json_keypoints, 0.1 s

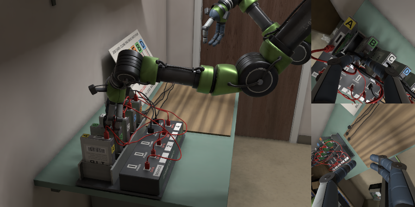R 468 -223 323, 27 27 -92, -52 -77 -38, 32, tips 0 -25 145, 12 24 146, -12 24 147. L 718 281 177, 26 4 -97, 54 -84 11, 16, tips 0 9 144, 12 -6 141, -12 -42 147. Base. Camera 315 1165 690, 24 -87 -43, -96 -26 -2
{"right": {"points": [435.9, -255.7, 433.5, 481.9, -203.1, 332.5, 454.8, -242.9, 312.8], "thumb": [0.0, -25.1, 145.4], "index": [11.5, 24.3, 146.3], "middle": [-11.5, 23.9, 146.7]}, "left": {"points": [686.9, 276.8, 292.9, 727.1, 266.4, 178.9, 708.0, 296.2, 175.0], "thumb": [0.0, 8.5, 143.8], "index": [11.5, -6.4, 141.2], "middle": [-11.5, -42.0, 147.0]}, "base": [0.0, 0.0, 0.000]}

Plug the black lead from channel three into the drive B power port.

{"right": {"points": [437.8, -255.1, 433.2, 483.6, -202.4, 332.1, 456.5, -242.2, 312.5], "thumb": [0.0, -25.2, 145.4], "index": [11.5, 23.6, 146.4], "middle": [-11.5, 24.4, 146.4]}, "left": {"points": [694.0, 278.0, 278.3, 721.4, 273.1, 161.1, 710.2, 290.3, 159.6], "thumb": [0.0, -7.0, 136.7], "index": [11.5, 18.6, 125.7], "middle": [-11.5, -42.3, 147.0]}, "base": [0.0, 0.1, 0.000]}
